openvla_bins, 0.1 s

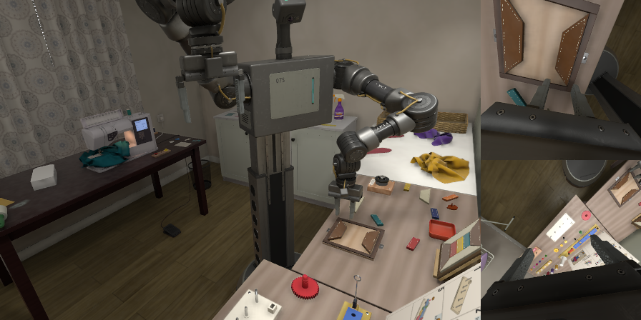R -57 -105 612, 8 92 38, 93 -21 30, 110. L 395 203 1061, 10 93 36, -80 -14 58, 41. Base. Camera 680, -8 -92 -38

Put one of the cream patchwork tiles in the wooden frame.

128 128 128 128 128 128 255 139 121 142 128 128 128 114 128 128 128
